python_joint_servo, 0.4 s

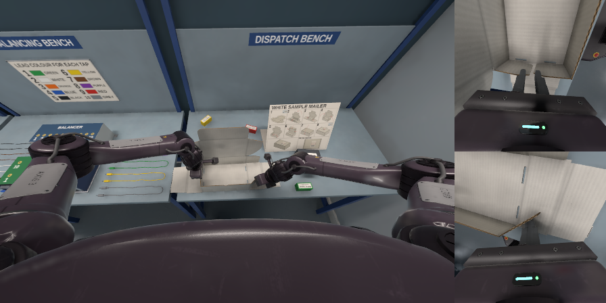R joints 52 53 -98 98 -35 -19 103, 394 -173 48, 15 27 -95, 32 -92 -21, 0. L joints 66 33 -103 91 -58 -28 52, 446 123 82, 16 0 -99, -99 2 -16, 19. Torso joints 945. Base. Camera 118 -5 792, 53 -2 -85, -3 -100 0
right.servo_j([0.903, 0.933, -1.711, 1.718, -0.611, -0.324, 1.792])
right.gripper.move(0.000)
left.servo_j([1.148, 0.570, -1.799, 1.582, -1.005, -0.482, 0.903])
left.gripper.move(0.019)
torso.move(0.945)
base.move(0.000, 0.000, 0.000)

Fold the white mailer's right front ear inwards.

right.servo_j([0.886, 0.797, -1.666, 1.659, -0.608, -0.363, 1.881])
left.servo_j([1.130, 0.566, -1.814, 1.557, -0.967, -0.487, 0.878])
left.gripper.move(0.020)
torso.move(0.944)
